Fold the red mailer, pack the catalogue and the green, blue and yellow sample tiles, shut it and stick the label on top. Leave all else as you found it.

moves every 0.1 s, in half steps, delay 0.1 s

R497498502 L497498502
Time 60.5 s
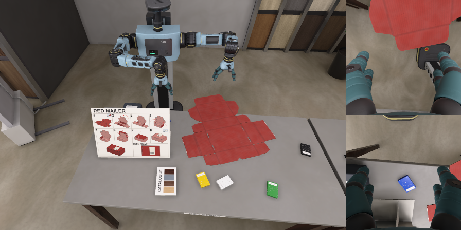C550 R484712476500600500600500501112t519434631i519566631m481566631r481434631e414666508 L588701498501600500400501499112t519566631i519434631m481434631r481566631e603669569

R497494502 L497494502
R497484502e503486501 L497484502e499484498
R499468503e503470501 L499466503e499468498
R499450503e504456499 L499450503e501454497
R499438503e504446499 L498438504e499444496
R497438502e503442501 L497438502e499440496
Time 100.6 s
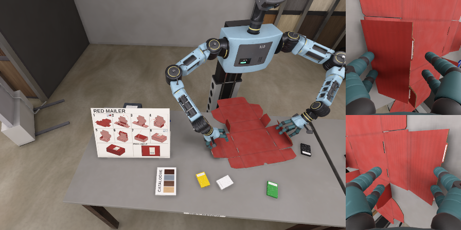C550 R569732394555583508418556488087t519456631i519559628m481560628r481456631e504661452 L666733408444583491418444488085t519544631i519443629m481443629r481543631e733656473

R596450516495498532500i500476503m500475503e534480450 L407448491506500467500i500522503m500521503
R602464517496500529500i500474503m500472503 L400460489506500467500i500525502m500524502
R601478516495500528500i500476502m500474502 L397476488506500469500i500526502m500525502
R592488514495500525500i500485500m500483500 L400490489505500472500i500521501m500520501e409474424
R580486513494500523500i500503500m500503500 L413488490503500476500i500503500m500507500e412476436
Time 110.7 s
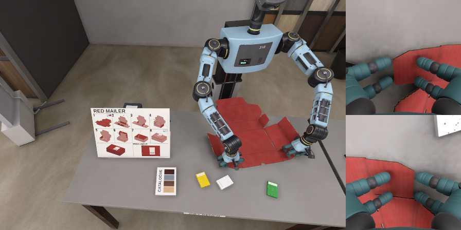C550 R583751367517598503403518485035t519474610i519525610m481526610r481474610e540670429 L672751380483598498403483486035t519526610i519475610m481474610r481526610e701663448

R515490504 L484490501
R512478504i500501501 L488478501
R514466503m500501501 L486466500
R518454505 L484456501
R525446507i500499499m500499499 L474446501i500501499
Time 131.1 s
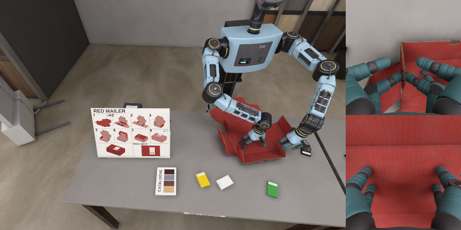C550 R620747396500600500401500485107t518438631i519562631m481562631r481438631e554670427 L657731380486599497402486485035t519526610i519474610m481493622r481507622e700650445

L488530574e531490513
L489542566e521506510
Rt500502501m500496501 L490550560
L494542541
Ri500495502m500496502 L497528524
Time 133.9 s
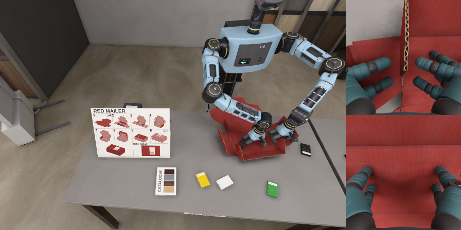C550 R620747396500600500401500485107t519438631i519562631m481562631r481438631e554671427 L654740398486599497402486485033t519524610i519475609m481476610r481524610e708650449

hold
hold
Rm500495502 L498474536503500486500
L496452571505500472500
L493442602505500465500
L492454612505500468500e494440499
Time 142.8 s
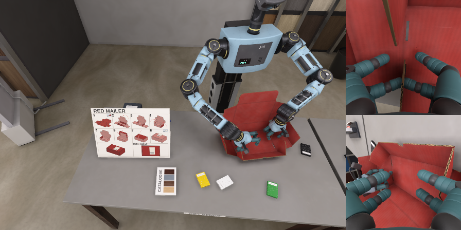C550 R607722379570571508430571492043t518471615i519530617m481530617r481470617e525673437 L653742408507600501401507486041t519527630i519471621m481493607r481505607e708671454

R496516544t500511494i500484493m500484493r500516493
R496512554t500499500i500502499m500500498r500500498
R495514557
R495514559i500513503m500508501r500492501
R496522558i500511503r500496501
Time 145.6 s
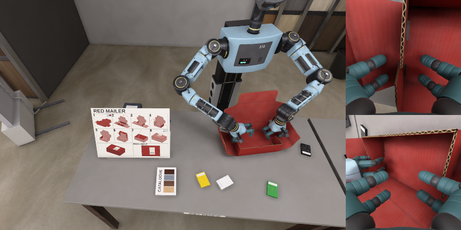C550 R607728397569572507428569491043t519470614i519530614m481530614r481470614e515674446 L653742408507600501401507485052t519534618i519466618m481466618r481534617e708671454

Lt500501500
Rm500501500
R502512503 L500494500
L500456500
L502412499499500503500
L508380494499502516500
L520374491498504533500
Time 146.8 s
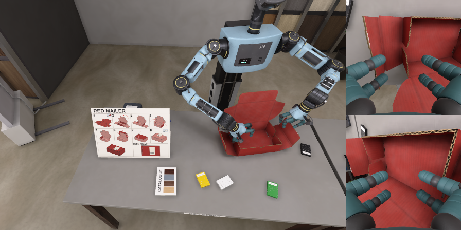C550 R607728398569572507428569491044t519470614i519530614m481530614r481470614e515674446 L664714406474597497404474489054t519535618i519465618m481465618r481535617e725663465

L624520511498500528500
L602548510498500536500
L571572507497500546500
Rm500501501 L533588502495500552500
L502588499494500558500
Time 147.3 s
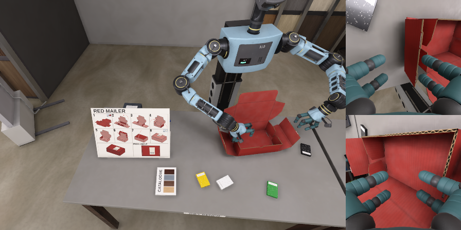C550 R607728398569572507428569491044t519470614i519530614m481530614r481470614e515674446 L685722408449586495415449490054t519535618i519465618m481465618r481535617e736663482

L476576497491498557500
L461562496491498557500
L451548495493498556500
L444536493493500553500
Ri500509502 L435516494494500548500
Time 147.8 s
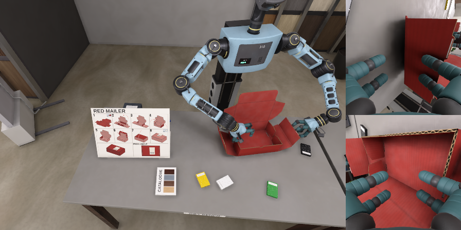C550 R607728398569572507428569491044t519470614i519530614m481530614r481470614e515674446 L679735407418557491443418494054t519535618i519465618m481465618r481535617e731676484

Rm500501500 L427496492494500538500
L425478493e483516492
L424468492499500506500e497496492
L424468492503500483500
L425476493505500468500
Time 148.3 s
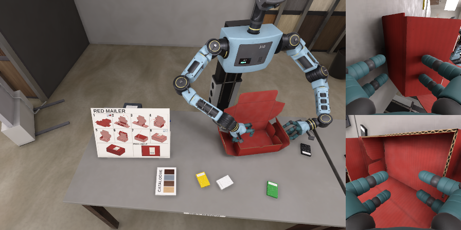C550 R607728398569572507428569491043t519470614i519530614m481530614r481470614e515674446 L664733405409540490460408496054t519535618i519465618m481465618r481535617e725683481

L432490493506500452500
L441504495505500448500
L453514496505500443500
L463518496505500443500
Ri500509502 L473518497506500442500
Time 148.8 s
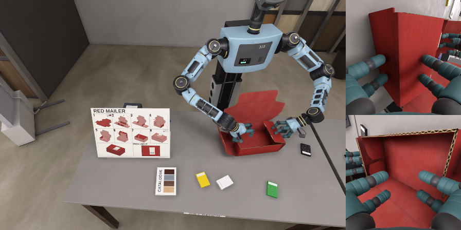C550 R607728398569572507428569491043t519470614i519530614m481530614r481470614e515674446 L651733404427568493432427493054t519535618i519465618m481465618r481535617e726676475

L481518496506498442500
L483518497506498442500
L486518497506500445500r500501501
Rm500502501 L492512498504500461500
L494506499501500477500
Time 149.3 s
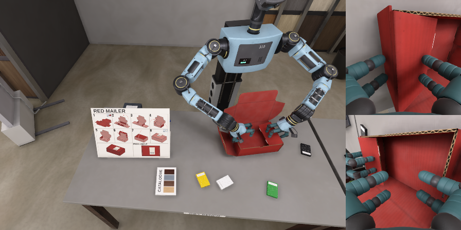C550 R607728397569572507428569491043t519470614i519530614m481530614r481470614e515674446 L648737404460592496409460490054t519535618i519465618m481465618r481535618e720670464

hold
hold
hold
hold
L504518502503500486500i500507495m500507495
L508532502504500471500
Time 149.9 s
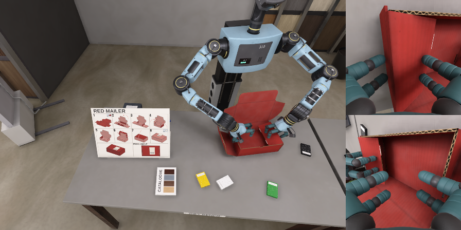C550 R607728397569572507428569491043t519470614i519530614m481530614r481470614e515674446 L648737404466594496406466490054t519535618i519465618m481465618r481535618e718669461

L511540502506500462500i500506495m500506495e458494463
L508536502504500461500i500504496m500504496
L507528500503500466500i500503497
L506524501502500472500i500503497m500502497
Ri500509503 L510522500501500477500i500503498m500503498
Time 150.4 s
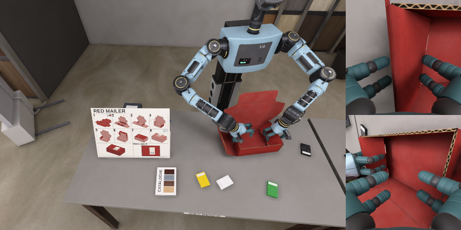C550 R607728397569572507428569491043t519470614i519530614m481530614r481470614e515674446 L650744404488599499401488489046t519535618i519473611m481473611r481536618e711668455

L511524502502500482500i500504499
L518522502503500486500i500504499m500504499
Rm500501500 L522522504503500486500i500504499m500504499
L522522504503500486500i500505500m500505500
Ri500510503 L519522504503500486500i500505500m500505500
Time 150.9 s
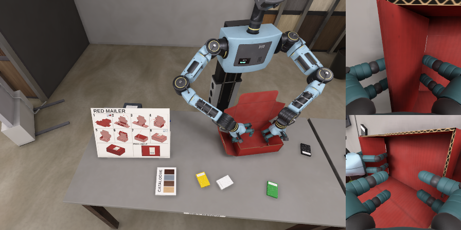C550 R606728398569572507428569491043t519470614i519530614m481530614r481470614e515674446 L652746404500600499401500489041t519535618i519478609m481477609r481536618e707668452

Rm500501500 L517522503504498488500i500505500m500505500
L517522503504498488500i500505500m500505500
Li500499500m500503500
Rm500501500 Lt500495499i500504497m500504497r500493499
L514524503
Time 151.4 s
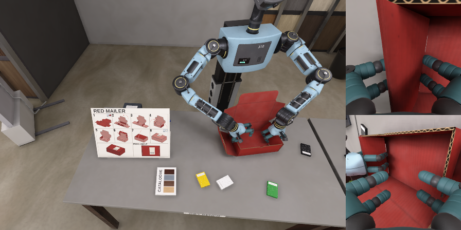C550 R606728398569572507429569491043t519470614i519530614m481530614r481470614e515674446 L652746404506600500401506489037t519535618i519483610m481483610r481536618e705668451

hold
hold
hold
L517524503
L517526503
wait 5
Rt500503497i500498498m500497497r500503497 L511522502502500496500
Ri500497497 L508518502
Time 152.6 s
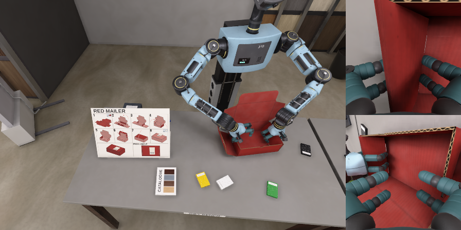C550 R606728398569572507429569491044t519470614i519530614m481530614r481470614e515674446 L652747404506600500401506489035t519534617i519483608m481483608r481534617e705668451

Rt500503497i500497497m500497497r500503497 L504514502501500497500
R506506501t500502499i500497499m500497499r500503499 L501510502
R504486502t500506497i500492497m500492497r500508496 L501510502501500497500t500495500i500505498m500505498r500492499
R499468503500500500500t500500499i500501500m500502501r500500499
R489464502498500518500t500499500m500503501 Lt500494499i500507496m500507496r500491498
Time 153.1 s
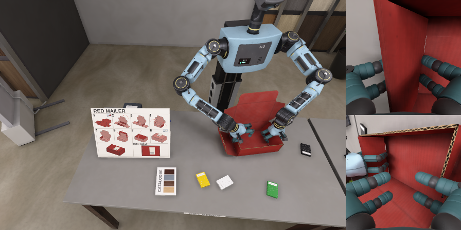C550 R607729398569572508429570492032t519475610i519523610m481523609r481476610e515674446 L652747404506600499401506489035t519534617i519482609m481483609r481534617e705669451

R477474501497500541500 L504510502i500508496r500490498
R467492501493500561500
R461502500493500571500 Lt500493499i500509495m500509495r500488498
R461510500491500572500e534468457
R462518497493500568500 Lt500492498i500510494m500510494r500486497
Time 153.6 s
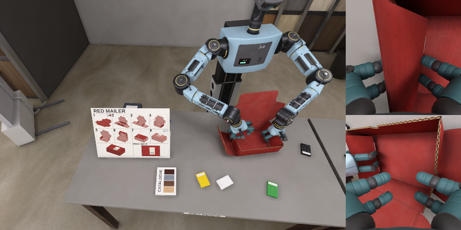C550 R601725398547588506412547490035t519475610i519526610m481526610r481474610e516668442 L652747404506600499401506489034t519533616i519483609m481483608r481533616e705668451

R466528497493500561500
R472538498494500551500 Lt500490498i500511493m500511493r500485496
R482550498494500538500 Lr500484496
R490558500497500524500 Lt500490497i500512492m500511492r500483495
R496566501499500516500
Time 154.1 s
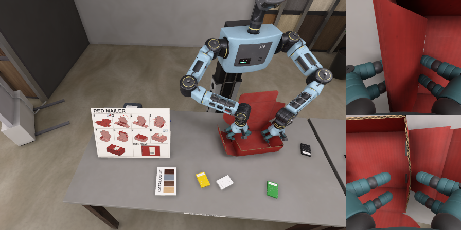C550 R593731397508600501401508489035t519475610i519526610m481526610r481474610e524666435 L652747404506600499401506489033t519532616i519483608m481484608r481533616e705668451

R498564501 Lt500489496i500513491m500512491r500482494
R498546501499500506500 Lt501488497m500513492r500481494
hold
R500508500 Lt501488496i500514490m500513491r500479493
hold
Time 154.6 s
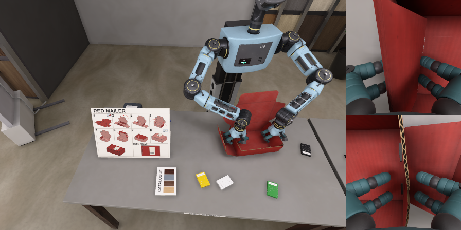C550 R593742397500600501401500489035t519475610i519526610m481526610r481474610e528670434 L652747404506600499401506489031t517531616i519484608m481484608r481532616e705668451

Lt501487496i500515490m500514490r500478492
R501500502
R501502502t500504499i500496499m500496499r500504499 Lt500486495i500516489m500515489r500477491
R501504502 Lt500485495i500516488m500516489r500476490
R500508500
R500508500t500505500i500494500m500494500r500505500 Lt500484494i500517487m500516488r500474489
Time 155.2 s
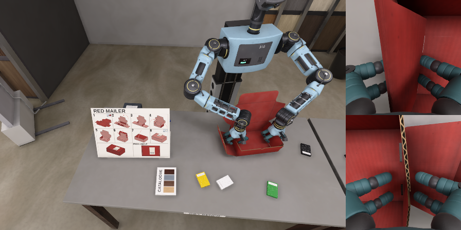C550 R593743397500600500401500489030t519477609i519524610m481524610r481477609e528670434 L652747404506600499401506489030t519531616i519485607m481485607r481531616e705668452

R500508500t500505500i500495500m500495500r500505500
R501508502t500505500i500495500m500495500r500505500 Lt500484493i500517486m500517486r500473487
R501510502t500505500i500495500m500495500r500505500
R501510502t500505500i500495500m500495500r500505500 Lt500483493i500518486m500518486r500472486
R501508502t500505500i500495500m500495500r500505500
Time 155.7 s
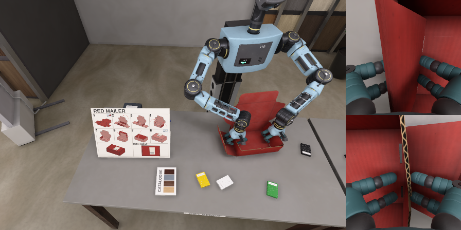C550 R593745397500600500401500489017t519484609i519517609m481517609r481483609e529671435 L652747404506600499401506489029t519530615i519485607m481485607r481531616e705668452

R501506502t500505500i500495500m500495500r500505500
R501506502t500505500i500495500m500495500r500505500 Lt500482493i500518486r500471485
R500506500t500505500i500495500m500495500r500505500
R500506500t500505500i500495500m500495500r500505500
R500506500t500504500i500497500m500495500r500505500
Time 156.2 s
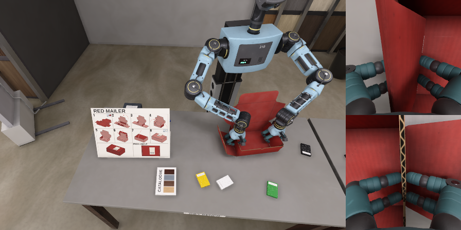C550 R593746397500600500401500489002t519492609i519510609m481510609r481490609e529672435 L652747404506600500401506489028t519530615i519485607m481485607r481530616e705669452

Rt500502498i500496497m500496497r500503497
Rt500507493i500488489m500489490r500511490
Rt500511489i500482482m500483483r500517483
Rt500512488i500481481m500482481r500518482
Rt500511490i500482483m500483483r500517484
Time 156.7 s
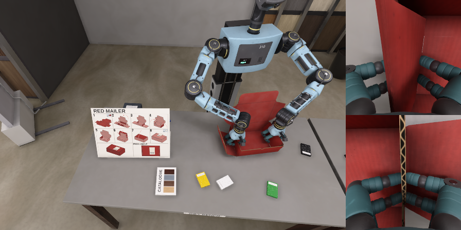C550 R593747397500600500401500489000t519495608i519507608m481506608r481494608e529672435 L652747404506600500401506489028t519530615i519485607m481485607r481530616e705669452

Rm500483484
hold
hold
R498500501
R496500501
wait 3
L494496502500500507500t500487495i500514490m500514490r500477490
L491486501500500517500t500495498i500505497m500505497r500492497
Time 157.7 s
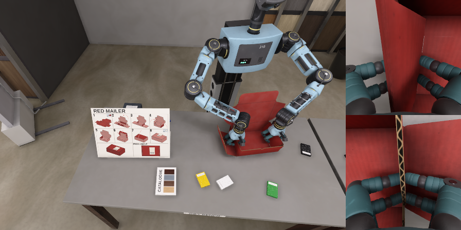C550 R593747397500600500401500489000t519495607i519507607m481506607r481494607e529672435 L652747404506600500401506489028t519530615i519485607m481486607r481530616e705669452

L486478500500500524500t500502501i500499500m500499500r500502501
L487474502498500526500t500505504i500497500m500497500r500504504
R502504503 L488476501497500524500t500506508i500495500m500495500r500506508
R502508503 L491480501496500519500t500506510i500481510m500481510r500508512
R502510503 L494484502499500516500t500507509i500478511m500478511r500509510
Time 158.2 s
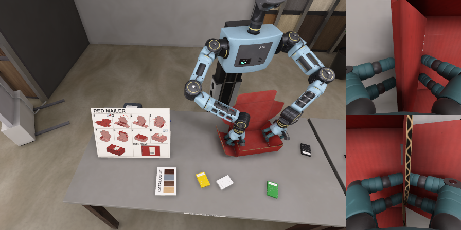C550 R592747397500600500401500489000t519495607i519507607m481506607r481494607e529672435 L650744404490600499401490489038t519535620i519481608m481481608r481535620e710669455

R499512503 L496486501499500516500t500507506i500478510m500479509r500507507
R499514503e505500497 L498488501499500516500t500504501i500493503m500493503r500500497e516496509
R499518503 L498488501499500516500t500501500i500499500m500499500r500495492
R499520503 L497488499500500514500t500495500i500506499m500505499r500492499
R499520503 L497488499499500513500t500493501i500507499m500507499r500492504
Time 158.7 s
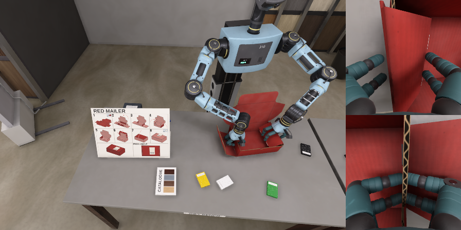C550 R593748397500600500401500489000t519495607i519507607m481506607r481494607e529672435 L649740404479598497403478490065t519544628i519463619m481463619r481543627e714668457

L497492499500500510500t500493498i500507498m500508498r500493503
R497520502 Lt500496498
Li500503499m500503499
Lt500499499i500503499m500503499r500496499
Lt500498499i500504498m500504498r500495498
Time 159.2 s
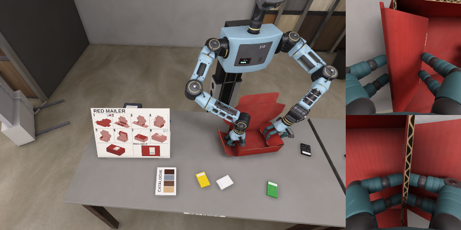C550 R593748397500600500401500489000t519495606i519507606m481506607r481494606e530672434 L648739404472596497405472489051t519536627i519469617m481470617r481536628e716668459

Lt500497499i500505498m500506498r500494498
Lt500497499i500506498m500506498r500493498
Lt500497498i500507497m500507497r500493497
Lt500497498i500507497m500507497r500492497
Lt500497498i500507497m500507497r500492497
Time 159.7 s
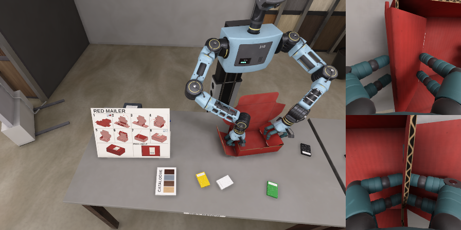C550 R593748397500600500401500489000t519495606i519507606m481506606r481494606e530672434 L648739404472596497405472489043t519532625i519473616m481473616r481531626e716668459

Lt500497497i500507496m500507496r500493496
Lt500497497i500506497m500507496r500493496
Lt500497497i500506496m500507496r500493496
Lt500504494i500493500m500493500r500505491
Lt500508497i500483506m500483506r500512494
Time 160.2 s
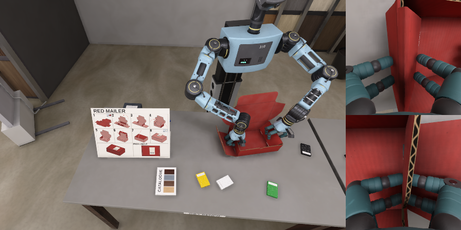C550 R593748397501600500401501489000t519495606i519507606m481506606r481494606e530672434 L649739404472596497405472489033t519527621i519479612m481479612r481525622e716668459

Li500481507m500480507r500513495
Li500485505m500484505r500510497
Li500496501m500496501r500504499
Li500501499m500501499r500504500
R495516503502500492500 Lr500505501
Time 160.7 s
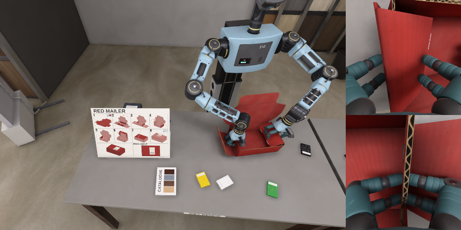C550 R593748397500600500401500489000t519495606i519507606m481506606r481494606e530672434 L648739404472596497405472490056t519535618i519463619m481463619r481533616e716668459

R495516503502500482500 Lm500501499
R494516502503500473500 Lr500505501
R495516503504500471500 L497500499
R495516503506500469500
R497516502504500471500
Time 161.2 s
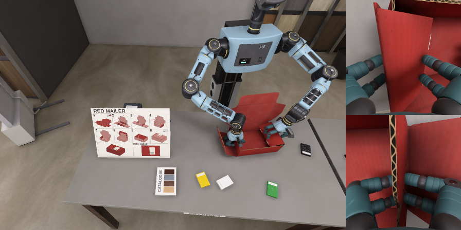C550 R593748397514599501402514489000t519494607i519507606m481506606r481493607e525672437 L648739404472596497405472490055t519535618i519465618m481465618r481535618e716668459

R499516503503500476500
R499518503
hold
Lt500499500
hold
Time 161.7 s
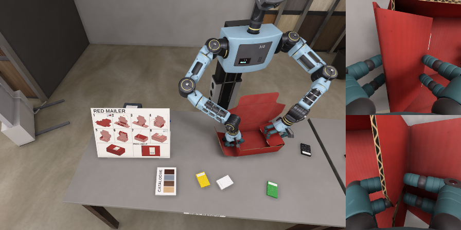C550 R593748397525597502404525489000t519494607i519507606m481506606r481493608e521673440 L648739404472596497405472490054t519535618i519465618m481465618r481536618e715668458

hold
R499516503502500506500 L502510499502500492500i500507495m500507495r500501500
R499516503500500517500 L504520499501500484500t500501500
R498514501500500524500 L506524498502500474500i500501499m500504497r500499500
R498514501498502526500 L506524498503498469500t500495499i500503501m500503501r500492498
R497512499498502528500 L507522500505500468500i500503501r500493498
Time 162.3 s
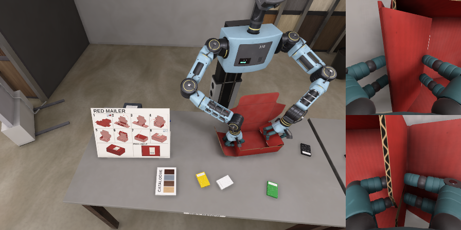C550 R593748397515599502402515488000t519494607i519507606m481506606r481493607e524673438 L649741404481598498402481489050t519535618i519469615m481470614r481535618e713668457

R497512499497500527500 L507516500502500472500t500495498i500505499m500503500r500493498
R497510499499500520500 L509512499501500477500t500497498m500503499r500495498
L510510500500500483500t500497498
L516508501501500487500i500502498m500503498r500496498
L517506503502500492500t500498499i500502498
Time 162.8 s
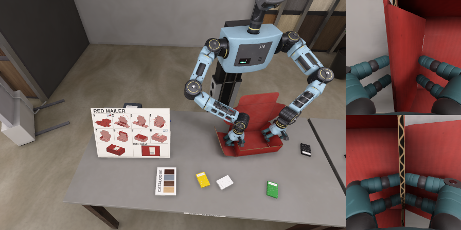C550 R592748397501600500401501489000t519494606i519507606m481506606r481494606e529673435 L651745404499600499401499489040t519529615i519474614m481474614r481529616e707668453

L514504503501500494500t500498499i500502498m500502498r500496498
L508504502501500494500
L504502499501500494500t500497499i500502499m500502499r500495498
L503502501501500494500t500497498i500503498m500503498r500494497
L503502501501500494500t500496498i500503498m500503498r500493497
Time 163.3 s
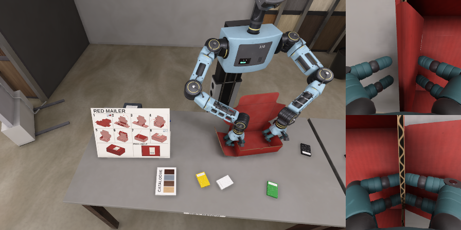C550 R592748397501600500401501489000t519494606i519507606m481506606r481494606e529673435 L653745404504600500401504489036t519528614i519476612m481476612r481528615e706668452

L503504501501500494500t500496497i500503498m500503498r500493496
L503504501501500494500t500494495i500505496m500505496r500491493
L503504501501500494500i500505496m500505496r500491494
Lt500495496i500505496m500505496r500491494
Rt500511493m500483485r500516487 L504504502t500492496i500508496m500508496r500489494
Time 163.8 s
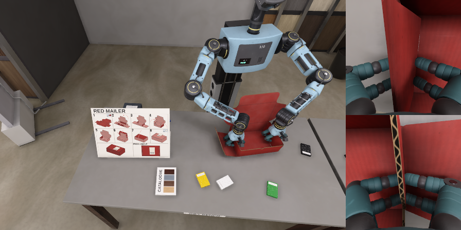C550 R592748397501600500401501489000t518494606i519507606m481506606r481494606e529673435 L653746404508600501401508489025t519523610i519482607m481482607r481523610e704668451

L504504502r500489494
L504506502t500494498i500507497m500507497r500490495
L503504501t500495498i500506496m500506496r500490495
Li500506496m500506496
Lt500495499i500507496m500506496
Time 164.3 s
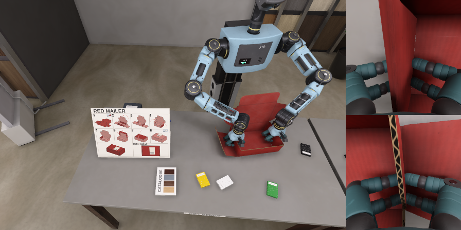C550 R592748397501600500401501489000t518495606i519507606m481506606r481494606e529673435 L653747404509600501401509489014t519518608i519487605m481488605r481518609e704669451

Li500507495m500507495r500491495
Li500507495
Li500508494m500507494r500490495
Ri500483484m500483484 Lt500496498i500508494m500508494
Lt500495498i500508494m500508494r500490495
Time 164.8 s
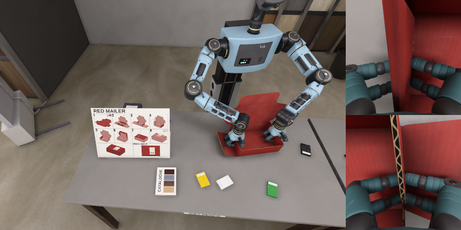C550 R592748397501600500401501489000t518495606i519507606m481506606r481494606e529673435 L654747404508600501401508489011t519516608i519489603m481489603r481516609e704669451

Li500508493m500508493r500490494
Li500508493m500508493r500490494
Li500509492m500509492r500490494
Lt500496498i500509492r500490494
Lt500496498m500508493r500490494
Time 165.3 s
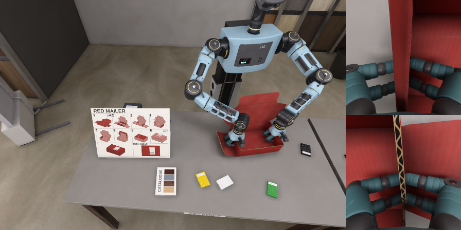C550 R592748397501600500401501489000t518495606i519507606m481506606r481494606e529673435 L654747404508600501401508489007t519514608i519491601m481492601r481514609e704669451

Li500508492m500508492
Lr500490494
Rt500510494i500484485m500484485r500515490 Lt500496498i500509491m500509491r500489493
Rt500504498i500492494m500492494r500507496 L494502502i500509490m500509490
R498508501t500499500i500501500m500501500r500499500 L494504502501502497500t500495498r500489493
